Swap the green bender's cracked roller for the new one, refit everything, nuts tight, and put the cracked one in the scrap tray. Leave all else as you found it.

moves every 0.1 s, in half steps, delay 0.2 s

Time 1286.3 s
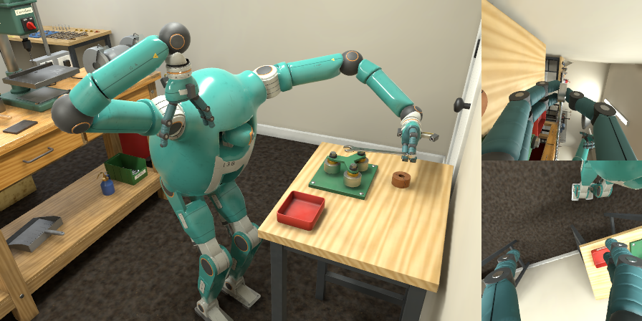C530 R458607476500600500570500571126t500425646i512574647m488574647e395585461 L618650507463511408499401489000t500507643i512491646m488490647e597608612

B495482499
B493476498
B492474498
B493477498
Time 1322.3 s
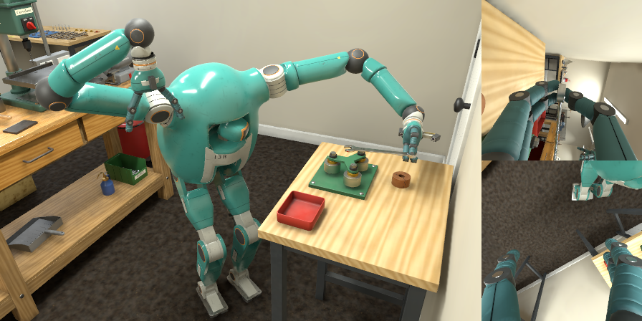C530 R433607497499600500586500551126t500425646i512574647m488574647e368585499 L618649507461511408500401489000t500506642i512490647m488489648e603607614

B485474497
B484472497
B485473497
B488478498
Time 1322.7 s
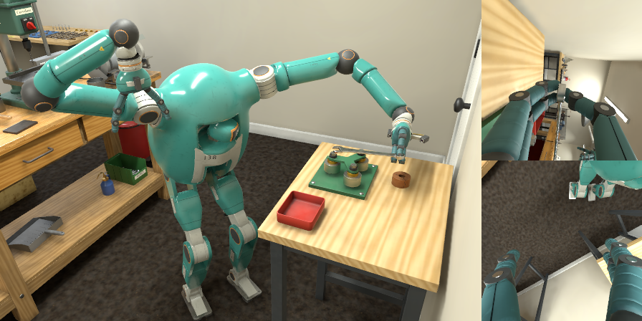C530 R421607497500600500586500550126t500425646i512574647m488574647e358585499 L607649506461511409500401489000t500506642i512490647m488489648e594607613

B492486498
hold
hold
hold
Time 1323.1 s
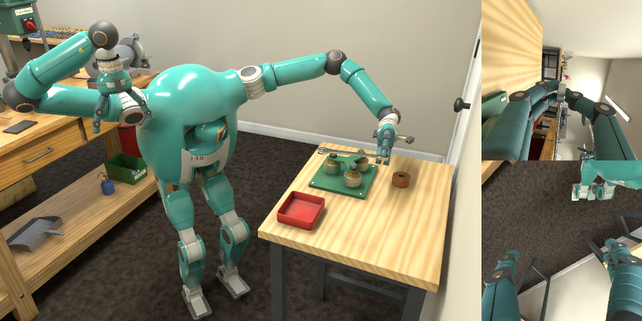C530 R410607497500600500587500550126t500425646i512574647m488574647e347585499 L596649504460511409499401488000t500506642i512490647m488489648e583607612

hold
hold
hold
hold
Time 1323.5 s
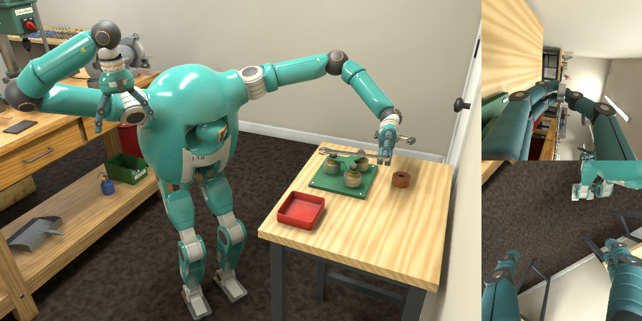C530 R412607497500600500587500550126t500425646i512574647m488574647e347585500 L597649505460511409500401488000t500506642i512490647m488489648e583607612

L502500502
L505500507500496500500
L511502514500492500500
L517504525500486502500
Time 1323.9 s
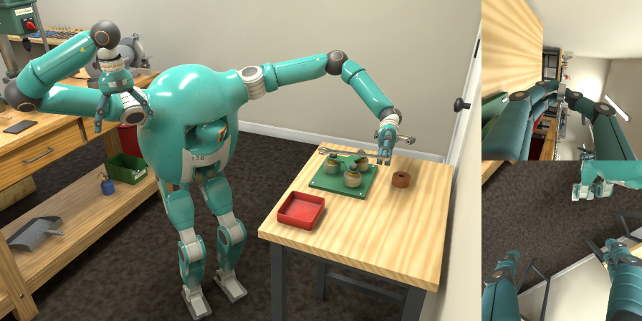C530 R412607497500600500587500550126t500425646i512574647m488574647e347585500 L597649505461511409500401489000t500506642i512490647m488489648e583607612

L525506536500480502500
L531508545500474500500
L532510551500470500500
L531510555500470502500
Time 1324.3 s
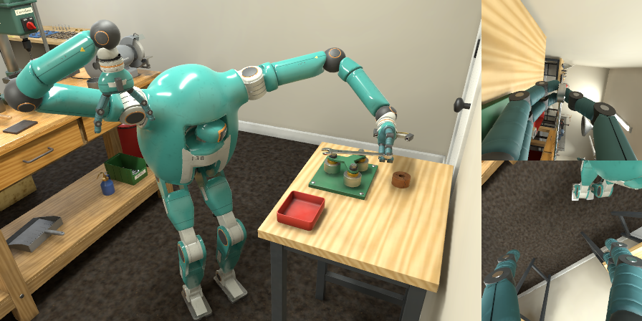C530 R412607497500600500587500550126t500425646i512574647m488574647e347585500 L602650511472511404501401489000t500506642i512490647m488489648e582607619

L529510555500470502500
L525512554500470502500
L522512553500470500500
L520510553500470500500
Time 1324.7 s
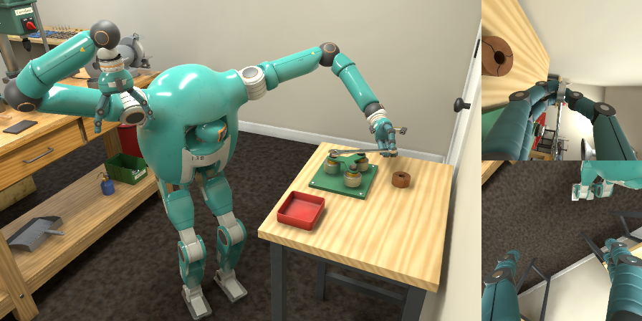C530 R412607497500600500587500550126t500425646i512574647m488574647e347585500 L610653522495510401504401490000t500506642i512490647m488489648e579604630

L516510552500470502500
L514510550498468502500
L510510551498468500500
L508510551500470500500
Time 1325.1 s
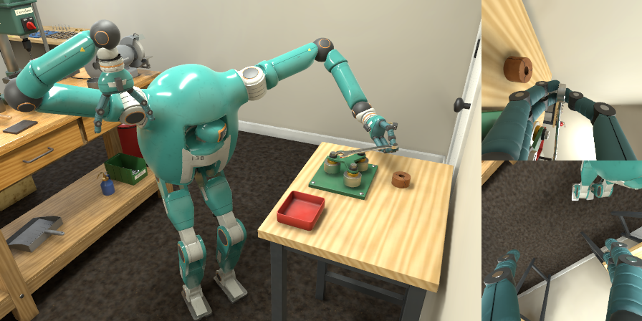C530 R412607497500600500587500550126t500425646i512574647m488574647e347585500 L614655533518510402506401491000t500506642i512490647m488489648e575602640

L505510548500470502500
L503510546498468502500
L500510545498468500500e488500521
L500510541500472500500t500473481i500521491m500527486e490502514
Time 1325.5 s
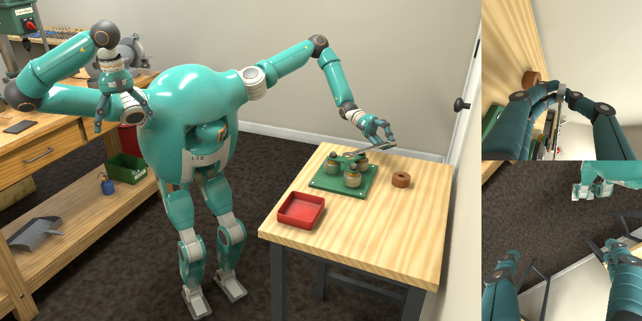C530 R412607497500600500587500550126t500425646i512574647m488574647e347585500 L617657544541510409509401493000t500506642i512490647m488489648e571600646

L498508533500476500500e494500509
L498506523500482500500e497502505
L499502515498488500500
L500502508
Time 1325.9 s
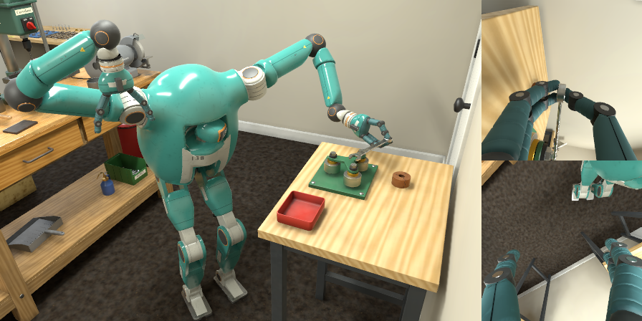C530 R412607497500600500587500550126t500425646i512574647m488574647e347585500 L617659553559510420510401495000t500506642i512490647m488489648e568600650

hold
hold
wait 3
L500498498
hold
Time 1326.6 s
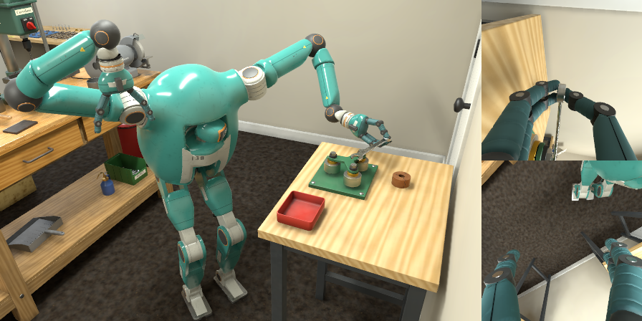C530 R412607497500600500587500550126t500425646i512574647m488574647e347585500 L617659554562509422510401496000t500506642i512490647m488489648e568600650

hold
L498500498
hold
L500500498
L500496492502498500500
L499492486504498499500
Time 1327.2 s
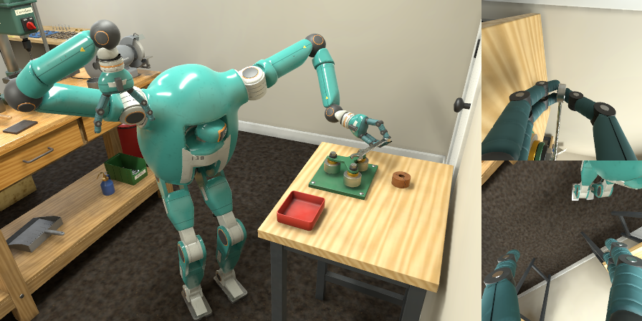C530 R412607497500600500587500550126t500425646i512574647m488574647e347585500 L617659554562509422510401496000t500506642i512490647m488489648e568600650

L498496488
L499504494
L497506496
L497506494
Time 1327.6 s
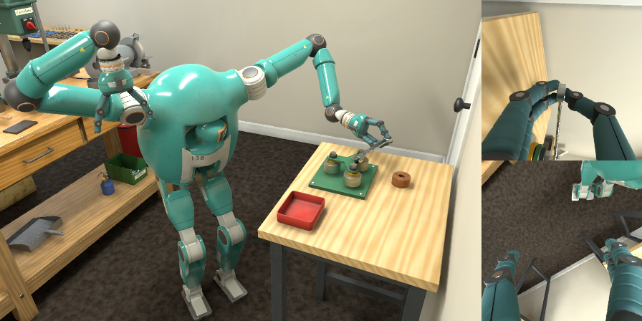C530 R412607497500600500587500550126t500425646i512574647m488574647e347585500 L617659552562510423509401494000t500506642i512490647m488489648e569600649

L497506494
L497504494
L495502495
L495502493
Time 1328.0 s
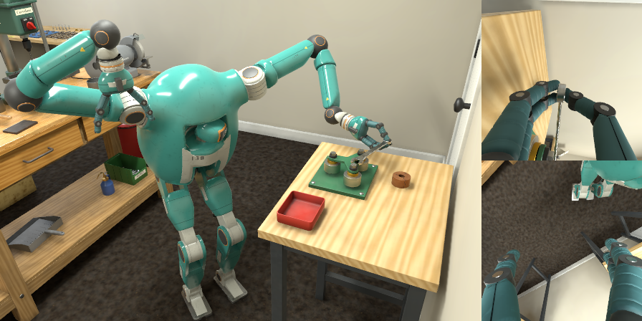C530 R412607497500600500587500550126t500425646i512574647m488574647e347585500 L616660551562510423509401494000t500506642i512490647m488489648e570600647

L495502493
L495500495
L497500496
hold
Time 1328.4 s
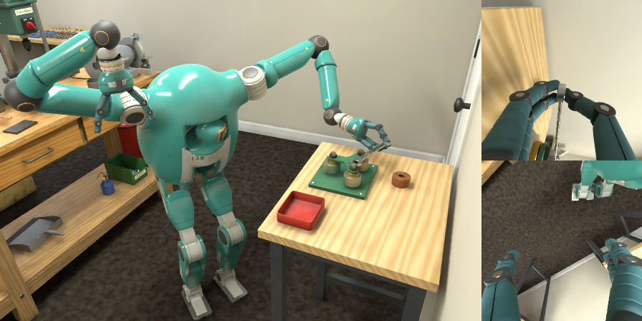C530 R412607497500600500587500550126t500425646i512574647m488574647e347585500 L615661549562510423509401494000t500506642i512490647m488489648e571601646

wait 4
L500500502
hold
hold
hold
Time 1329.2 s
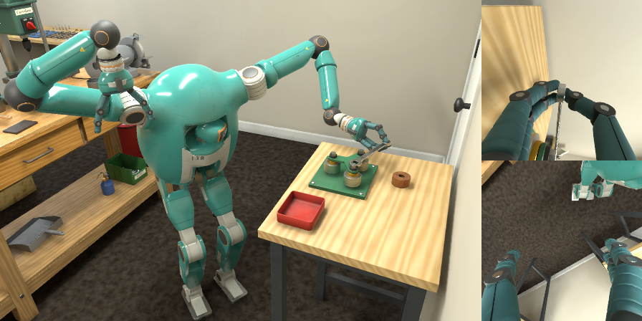C530 R412607497500600500587500550126t500425646i512574647m488574647e347585500 L615661549562510423509401494000t500506642i512490647m488489648e571601646

L496498499
L493498495
L493500493
L492500491
L494500491
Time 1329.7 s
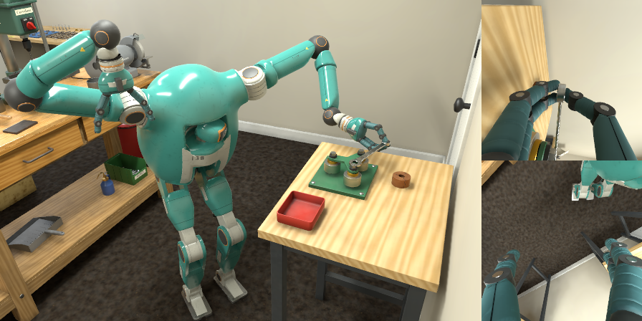C530 R412607497500600500587500550126t500425646i512574647m488574647e347585500 L614661549563510423509401494000t500506642i512490647m488489648e571601646

L496500491
L502500491500504500500
L506498491500508500500
L513498485498512500500
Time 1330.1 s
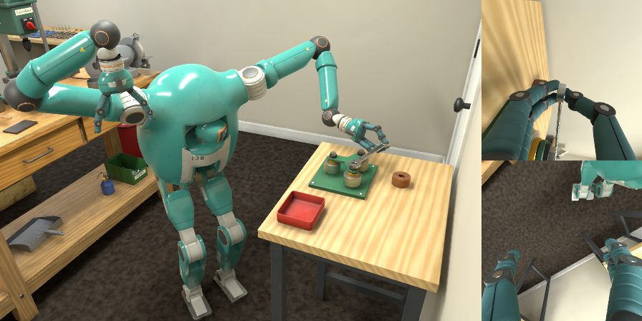C530 R412607497500600500587500550126t500425646i512574647m488574647e347585500 L613661547563510423509401494000t500506642i512490647m488489648e572601644

L520498478498518500500
L525500471500524502500
L529498462500526502500i500522489
L532496453500526500500
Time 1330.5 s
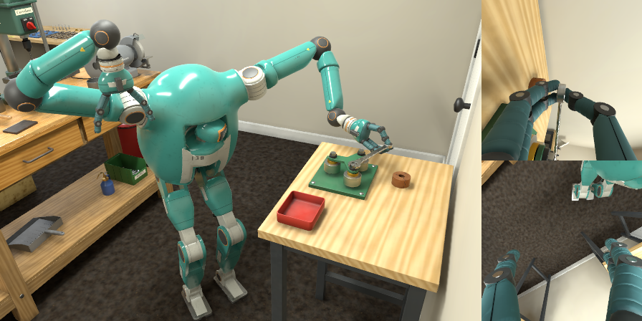C530 R412607497500600500587500550126t500425646i512574647m488574647e347585500 L616661544555510417508401494000t500505642i512490647m488489648e573601643

L531498451500526500500
L529498450500526500500
L525496450500524500500
L517496464500516502500
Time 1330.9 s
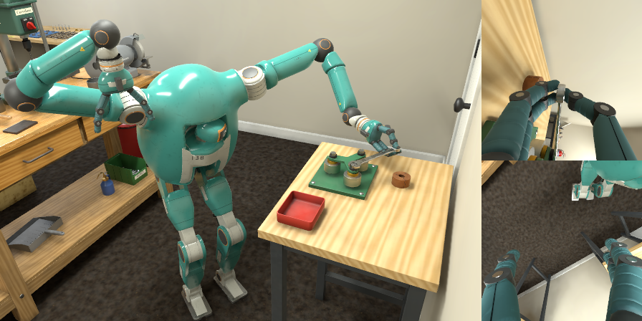C530 R412607498500600500587500550126t500425646i512574647m488574647e347585500 L620661537537510408506401492000t500505642i512489647m488489648e575603639

hold
hold
hold
L508498478
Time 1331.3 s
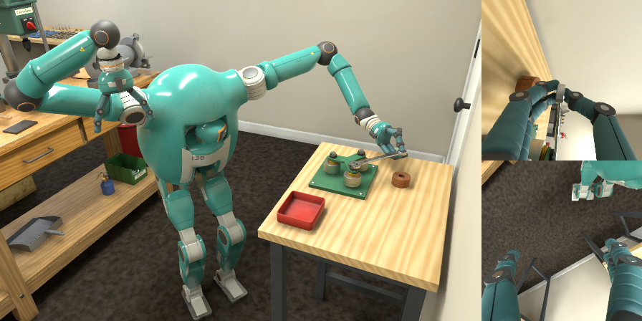C530 R412607498500600500587500550126t500425646i512574647m488574647e347585500 L622661531525511404505401490000t500505642i512489647m488489648e577604634

L510498469
Lt500475482m500528485
L508498480t500477487i500526486
hold
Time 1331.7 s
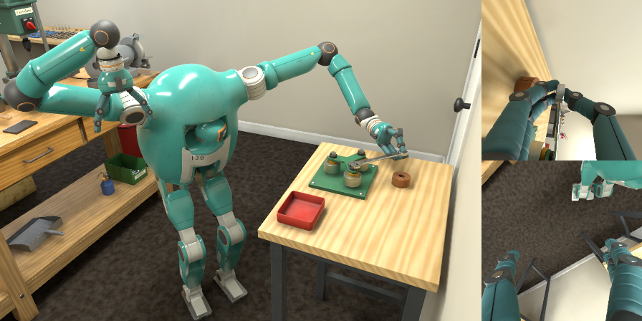C530 R411607498500600500587500550126t500425646i512574647m488574647e347585500 L623661530525511404505401490000t500505641i512489647m488488648e578605633

hold
L510496476498506500500
L512496469498510500500
L511498471
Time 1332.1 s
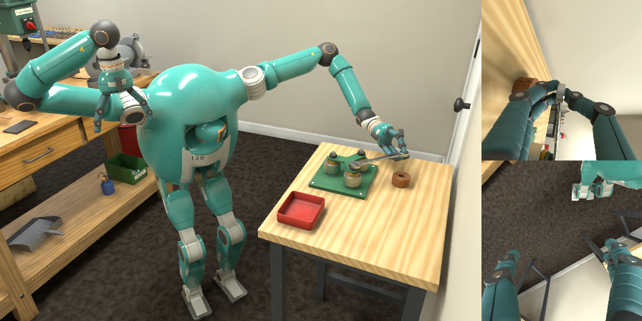C530 R411607498500600500587500550126t500425646i512574647m488574647e347585500 L623661529525511404505401490000t500505642i512489647m488489648e578605632

L508498480500502502500
hold
L506496487
L507496484500500500500
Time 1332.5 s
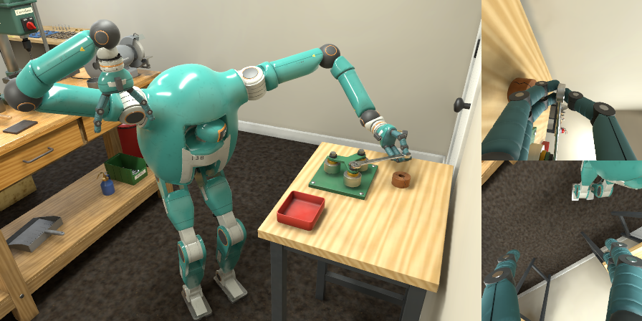C530 R412607498500600500587500550126t500425646i512574647m488574647e347585500 L623661526520510403505401490000t500505642i512489647m488489648e579606630

L510496476500506500500
L510496468498510500500
L509496472
L506498480500502502500
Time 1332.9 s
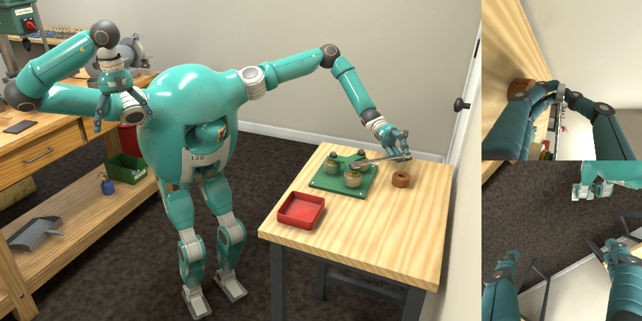C530 R411607498500600500587500550126t500425646i512574647m488574647e347585500 L624661526518511402504401490000t500505642i512489647m488489648e580606629

hold
hold
L507496474500502500500
L508496468500506500500
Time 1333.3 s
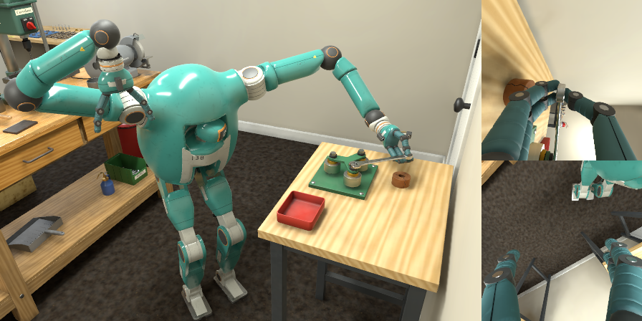C530 R411607498500600500587500550126t500425646i512574647m488574647e347585500 L624661524514511402504401490000t500505642i512489647m488489648e580607627

L508496470498506502500
hold
hold
hold
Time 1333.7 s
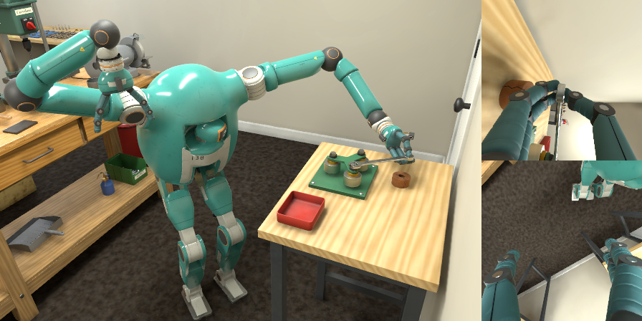C530 R412607498500600500587500550126t500425646i512574647m488574647e347585500 L624661522511510401504401490000t500505642i512489647m488489648e581608625

L507496474500504500500
L508496466500510500500
L506496468
L506496477500502502500
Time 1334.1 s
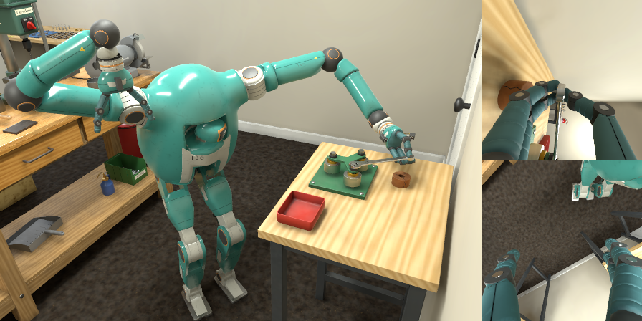C530 R411607498500600500587500550126t500425646i512574647m488574647e347585500 L624661521509510401503401490000t500505642i512489647m488489648e581608624

hold
hold
L505496475498504500500e503500475
L506496466498508500500
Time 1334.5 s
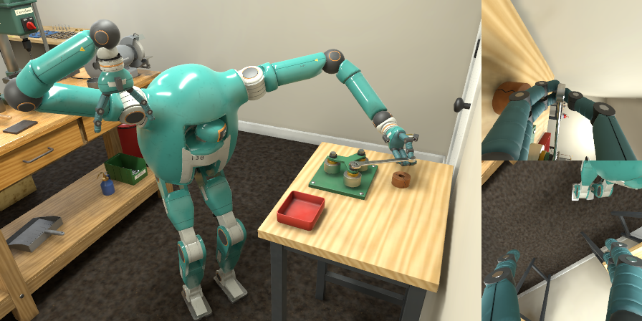C530 R411607498500600500587500550126t500425646i512574647m488574647e347585500 L625661519505511401503401489000t500505642i512489647m488489648e582609621

L506496466500506502500
L504498477500502502500
hold
hold
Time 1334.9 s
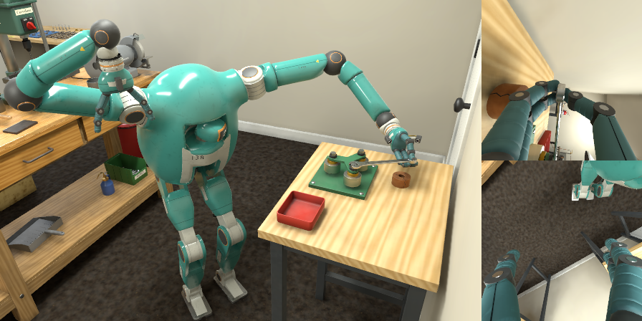C530 R412607498500600500587500550126t500425646i512574647m488574647e347584500 L625661517501511401502401489000t500505642i512489647m488489648e583609618

L505496475500504502500
L504496467500508502500
L504496469
L503496475
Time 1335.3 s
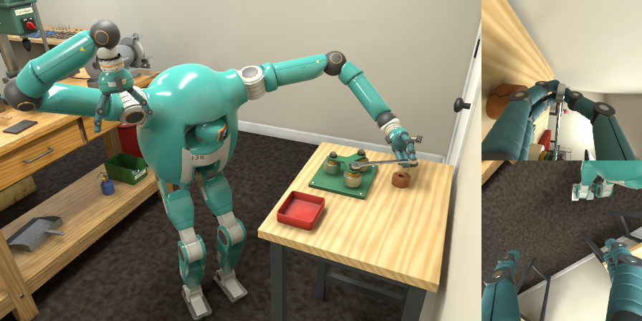C530 R412607498500600500587500550126t500425646i512574647m488574647e347585500 L625661517499511401502401489000t500505642i512489647m488489648e583610617

L502494479500500500500
hold
hold
L503496473498502502500
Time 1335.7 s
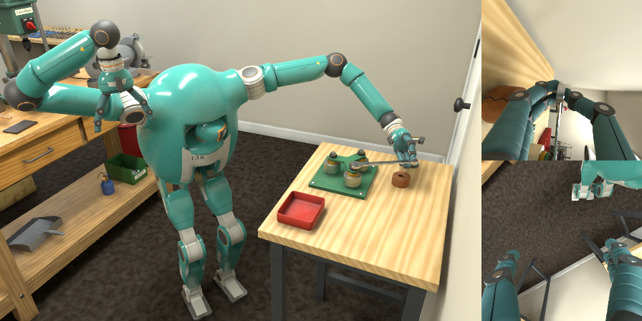C530 R412607498500600500587500550126t500425646i512574647m488574647e347585500 L625661515496511401502401489000t500505642i512489647m488489648e583610615

L502496467498504502500
hold
hold
hold
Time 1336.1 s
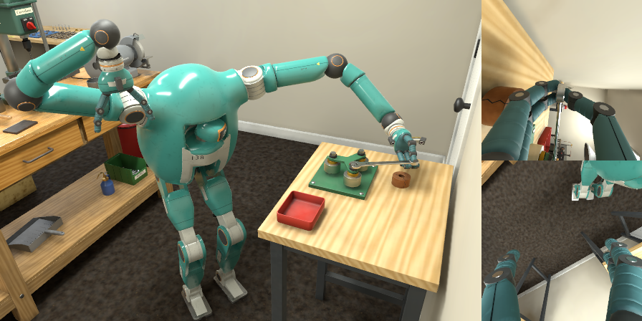C530 R412607498500600500587500550126t500425646i512574647m488574647e347585500 L625661514494511401502401489000t500505642i512489647m488489648e583611613

L501496473500502502500
L502496467500504502500
hold
hold
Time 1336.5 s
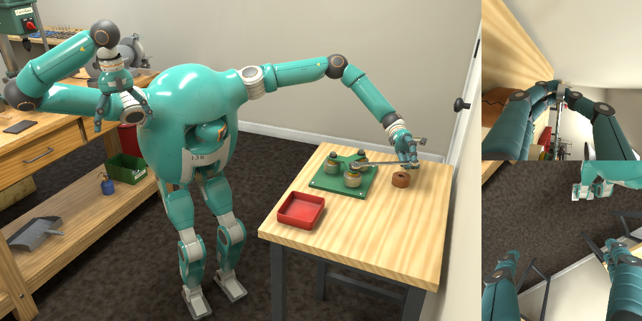C530 R412607498500600500587500550126t500425646i512574647m488574647e347585500 L625661513493511401502401489000t500505642i512489647m488489648e583611612

hold
L501494473498502500500
L500494467500506500500
hold
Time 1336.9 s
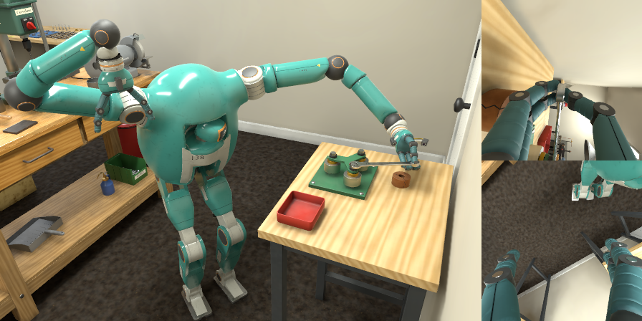C530 R412607498500600500587500550126t500425646i512574647m488574647e347585500 L625661512491511401501401489000t500505642i512489647m488489648e584612611

hold
L500496478498500502500
hold
hold
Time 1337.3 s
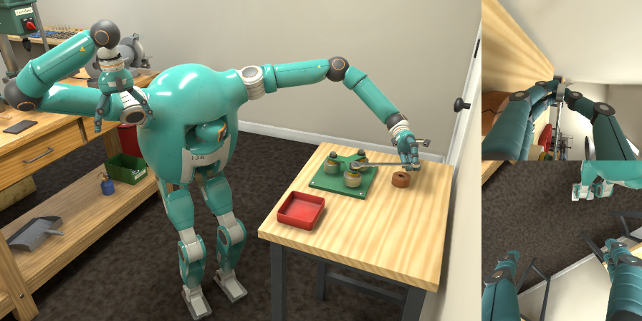C530 R412607498500600500587500550126t500425646i512574647m488574647e347585500 L624661511488511401501401488000t500505642i512489647m488489648e584613609

L499494472
L500494469500502502500
L500494469
hold
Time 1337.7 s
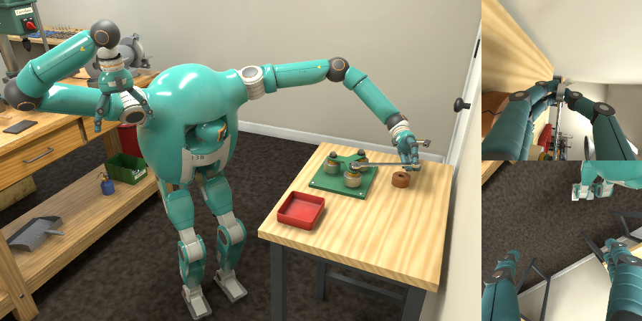C530 R412607498500600500587500550126t500425646i512574647m488574647e347585500 L624661511488511401501401489000t500505642i512489647m488488648e584613608

L499496476498500500500
hold
hold
L499494472500502502500
